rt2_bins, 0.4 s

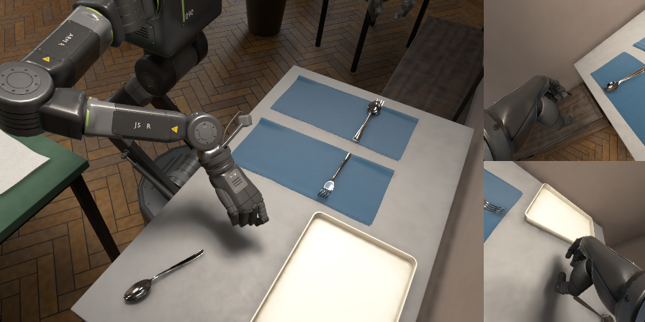R 441 -400 72, 0 0 -100, 96 -28 0, 20, tips 16 22 106, 17 71 108, 6 44 74, -10 40 66, -22 39 60. L 528 300 244, 0 0 -100, -100 6 0, 39, tips 15 -20 124, 21 -74 125, 4 -75 125, -12 -75 122, -27 -77 109. Base. Camera 640 -801 767, -30 58 -75, 88 48 1

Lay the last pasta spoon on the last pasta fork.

0 91 62 128 129 127 114 201 128 128 128 128 128 128 128 128 128 128 128 128 128 128 128 128 128 128 128 128 128 150 128 128 128 128 128 128 128 128 128 128 128 128 128 128 128 128 128 128
